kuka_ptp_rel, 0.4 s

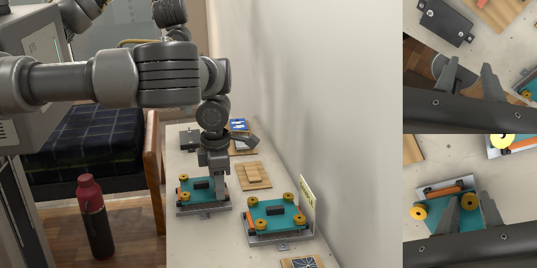R joints 94 16 -110 96 -71 2 168, 516 -128 57, 0 0 -100, 4 -100 0, 33. L joints 121 20 -129 124 -52 10 -149, 441 179 152, 0 0 -100, 42 -91 0, 36. Torso joints 718. Camera 491 -902 592, -1 90 -44, 100 -3 -8

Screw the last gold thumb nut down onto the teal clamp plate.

R: PTP_REL {A1 3.63, A2 -0.96, A3 -5.15, A4 1.14, A5 4.79, A6 2.57, A7 -38.84}
L: PTP_REL {A1 0.61, A2 0.10, A3 0.21, A4 0.03, A5 -0.14, A6 0.70, A7 0.01}
SET_torso({t1 -4.8})
